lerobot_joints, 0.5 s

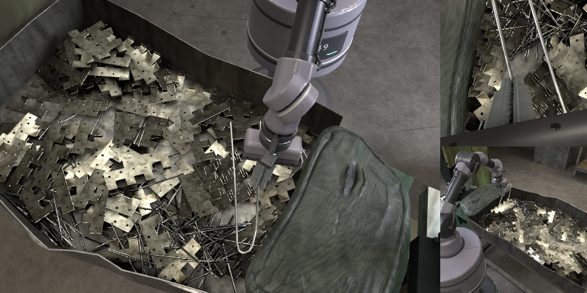R joints 29 53 70 -21 55 -19, 567 -325 195, 11 -16 -98, -35 -93 11, 4. Torso joints 14. Camera 953 -524 1042, -50 14 -86, 25 97 1
{"j1.pos": 29.2, "j2.pos": 53.4, "j3.pos": 70.0, "j4.pos": -21.0, "j5.pos": 54.5, "j6.pos": -19.2, "grip.pos": 4, "t1.pos": 14.1}

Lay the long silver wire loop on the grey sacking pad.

{"j1.pos": 18.1, "j2.pos": 60.4, "j3.pos": 54.0, "j4.pos": -25.3, "j5.pos": 70.9, "j6.pos": 2.8, "grip.pos": 0, "t1.pos": 14.1}
